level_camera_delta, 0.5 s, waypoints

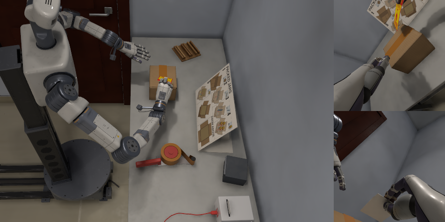R 75 1331 1138, 18 33 93, 11 -94 32, 0, tips 15 42 123, 23 52 125, 6 53 125, -10 43 56, -22 42 51. L -116 1374 1335, 0 96 27, -100 0 -3, 29, tips 55 -104 74, 27 -143 96, 5 -153 102, -17 -145 98, -40 -123 85. Base. Camera 1550, 6 81 58, 100 -7 0

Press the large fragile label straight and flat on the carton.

R501525580505473494500t501512495i498491496m499492496r500499500l501499500 L500500500500500500499t500500500m500500500r500500499 B500500500
